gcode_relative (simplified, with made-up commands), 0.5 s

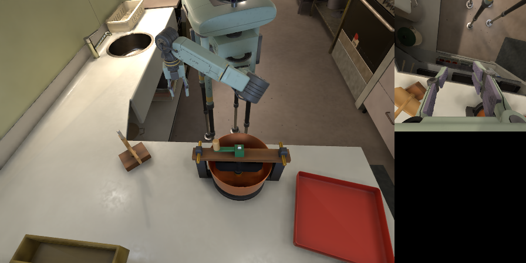R 362 -324 1074, 0 0 -100, 11 99 0, 53. Base. Camera 1110 -326 1672, -63 4 -77, 21 97 -12

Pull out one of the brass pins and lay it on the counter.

G91 G1 X108.5 Y20.8 Z16.5 A0.0 B0.0 C-4.4 S39.6
